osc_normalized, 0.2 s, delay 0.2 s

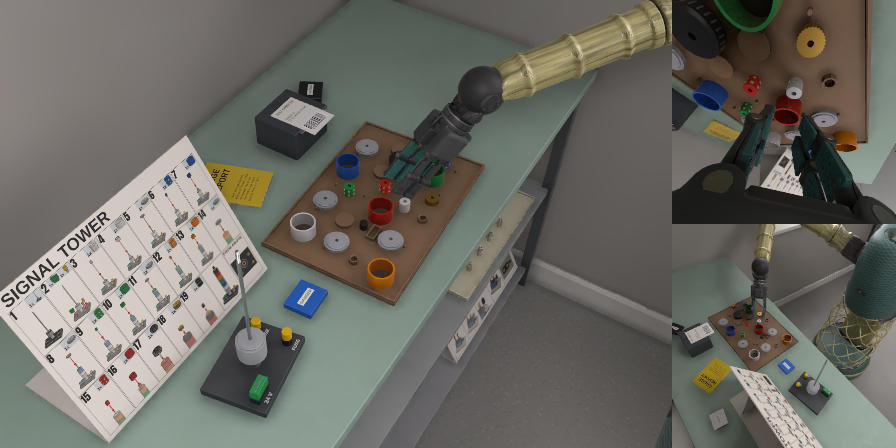R 780 -200 91, 39 47 -79, -77 64 0, 34. Base. Camera 307 757 1122, 37 -57 -74, -84 -54 0

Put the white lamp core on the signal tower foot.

[0.003, 0.006, -0.090, 0.000, 0.000, 0.000, 0.40, 0.000, 0.000, 0.000]
